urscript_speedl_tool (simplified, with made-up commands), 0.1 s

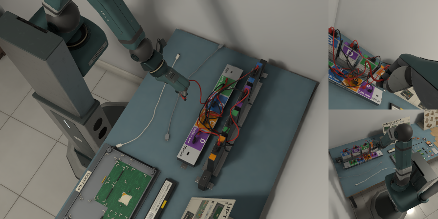R -23 1158 641, 10 99 2, 80 -7 -59, 0, tips 9 47 122, 19 41 122, 6 44 63. Base. Camera 1431, -7 89 45, 100 7 0

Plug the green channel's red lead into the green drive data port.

speedl(in_tool([0.000, 0.000, 0.000, 0.00, 0.00, 0.00]), a=5)
rq_move(255)
set_thumb([0.000, 0.000, 0.000])
set_index([0.000, 0.000, 0.000])
set_middle([0.000, 0.000, 0.011])
set_base([0.000, 0.000, 0.00])
